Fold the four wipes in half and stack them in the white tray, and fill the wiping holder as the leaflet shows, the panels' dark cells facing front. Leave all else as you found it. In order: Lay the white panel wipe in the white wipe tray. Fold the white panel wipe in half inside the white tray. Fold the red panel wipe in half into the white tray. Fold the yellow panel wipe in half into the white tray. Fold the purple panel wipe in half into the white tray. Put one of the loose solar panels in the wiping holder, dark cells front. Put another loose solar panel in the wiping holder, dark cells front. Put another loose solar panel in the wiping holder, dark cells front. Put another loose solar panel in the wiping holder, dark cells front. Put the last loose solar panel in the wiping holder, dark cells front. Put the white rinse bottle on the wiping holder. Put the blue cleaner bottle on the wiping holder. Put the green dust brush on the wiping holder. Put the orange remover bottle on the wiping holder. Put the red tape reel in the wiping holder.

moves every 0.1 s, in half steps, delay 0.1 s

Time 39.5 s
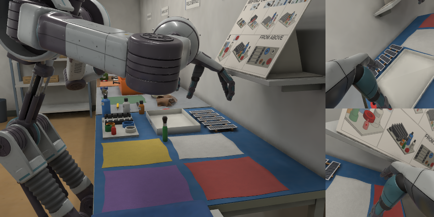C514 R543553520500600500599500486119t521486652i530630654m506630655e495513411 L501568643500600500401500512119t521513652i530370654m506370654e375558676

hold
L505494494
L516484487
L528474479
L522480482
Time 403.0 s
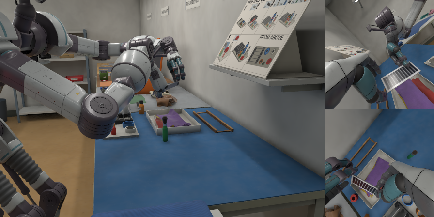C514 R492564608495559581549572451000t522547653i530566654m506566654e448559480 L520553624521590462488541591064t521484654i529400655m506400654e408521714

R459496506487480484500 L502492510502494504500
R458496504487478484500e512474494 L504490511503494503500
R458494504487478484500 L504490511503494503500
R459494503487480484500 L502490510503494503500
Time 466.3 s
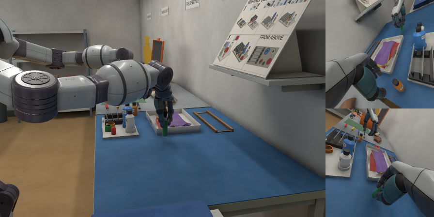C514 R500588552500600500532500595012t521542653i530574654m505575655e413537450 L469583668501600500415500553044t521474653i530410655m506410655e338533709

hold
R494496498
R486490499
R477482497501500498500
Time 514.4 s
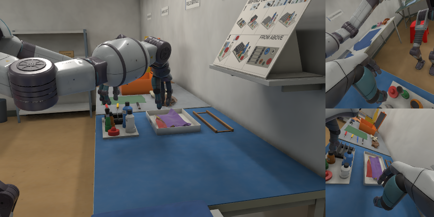C514 R499567550500600500532500595044t521526653i530590654m505590654e415528447 L443565572501600500537499593061t522483653i530402655m506401654e384546671

hold
R498496496t500497500i500502500m500502500 L498496512500496500500t500502500i500498500m500498500
R496490492t500494500i500505500m500506500 L497488526500488500500t500505500i500494500m500495500e483488527
R494484488t500491500i500508500m500509500 L498480544500482500500t500508500i500491500m500492500e472482541
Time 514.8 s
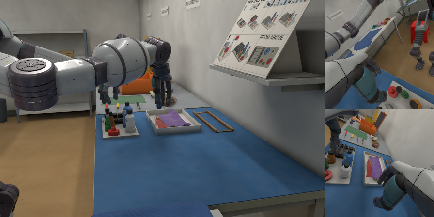C514 R498566549500600500532500595049t521524653i530593654m505593654e414528446 L443564574501600500533499594065t522485653i530399655m506399654e383545674

R491480485498502499500t500489500i500510500m500510500 L496476556500478500500t500510500i500490500m500490500
R491478482t500489500i500511500m500511500 L495474560500474500500t500511500i500490500m500489500
R491478482500502500500t500489500i500511500m500511500 L495474560500474500500t500511500i499490500m500489500
R493478484t500489500i500511500m500511500 L497474562500474500500t500511500i499489500m500489500
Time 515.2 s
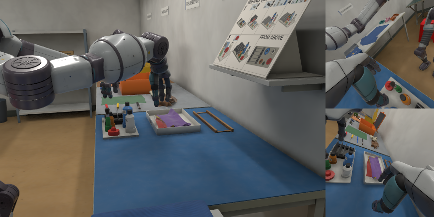C514 R497562546501600500533500594076t521510653i530606655m505607654e413526442 L442559586501600501516499599092t522498653i530386655m506385654e374542684

R494480482t500489500i500511500m500510500 L497476562499474502500t500511500i500490500m500490500
R492482481499502502500t500489500i500510500m501510500 L495478563499474502500t500511499i500490499m500490500
R489482481t500489500i500510500m501511500 L494480565500474500500t500509499i500492499m500491500
R491482480500502500500t501489500i500509500m500511500 L494484567500472500500t500505499e443474549
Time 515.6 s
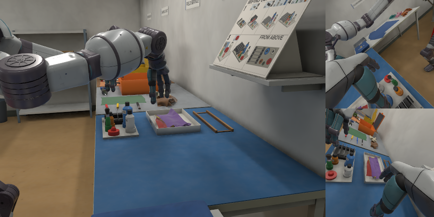C514 R495558543500600499534500594101t521497653i530619655m506618654e412525440 L441554598501600500499500600117t521511652i530373654m506374654e367539691

R491482480t501491499m500510500 L496488569500470500500
R491484480502502501500i500505499 L495488570500470500500
R491484480 L495488570500470500500
R492486478500502500500 L496490572500470500500
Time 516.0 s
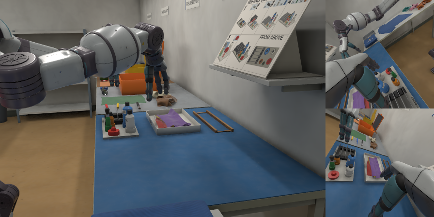C514 R493554538500600500536500593119t522487652i530629654m506630654e409524435 L440551615501600500474500597119t521514652i530372654m506370654e351533703

R491484480500502500500 L496490572500470500500
R491484480499502502500 L495490570500470500500
R491484480499502502500 L495490570500470500500
R491486480500502500500 L495488570500470500500
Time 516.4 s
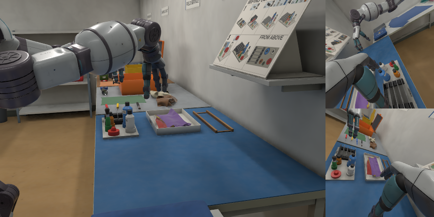C514 R491551534500600500537500593119t522487652i530629654m506630654e408523432 L439549628501600500456500590119t521514652i530372654m506370654e341529709

R491484480500502500500e489488478 L495488570500470500500e440460526
R492484478500502500500e489484478 L495490570500470500500
R492484478500502500500e489488481 L496488572500470500500
R491486480499502502500 L496490572500470500500
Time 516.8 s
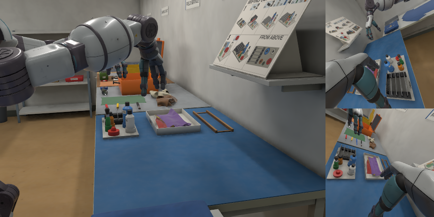C514 R489547529501600500539500592119t522487652i530629654m506630654e405520427 L438547645500600500435500576119t521514652i530372654m506370654e325519715

R491486480499502502500 L496490569501472498500
R493488484500502500500 L496492556503476500500
R494492488 L496494540502482501500
R498496493 L498496522
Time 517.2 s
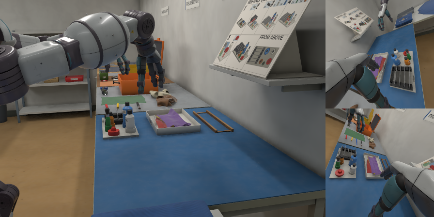C514 R487545525501600500540500592119t522487652i530629654m506630654e403519424 L437545657500600500423500563119t521514652i530372654m506370654e317513718

hold
hold
hold
hold
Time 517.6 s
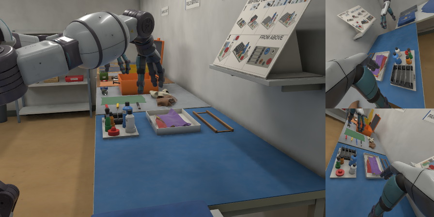C514 R487545525500600500540500592119t522487652i530629654m506630654e403519424 L437545658500600500422500563119t521514652i530372654m506370654e316513718

hold
hold
hold
hold
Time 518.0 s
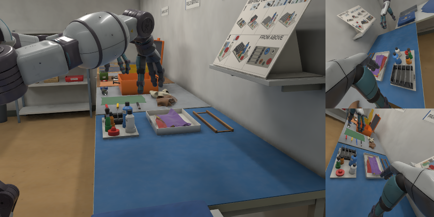C514 R487544525500600500540500592119t522487652i530629654m506630654e403519424 L437545658500600500422500563119t521514652i530372654m506370654e316513718

hold
hold
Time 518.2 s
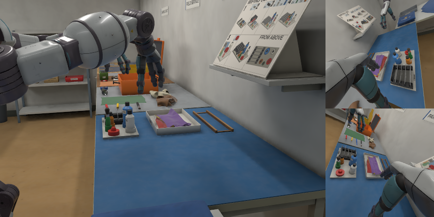C514 R487545525500600500540500592119t522487652i530629654m506630654e403519424 L437545658500600500422500563119t521514652i530372654m506370654e316513718

hold
hold
hold
hold
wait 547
done
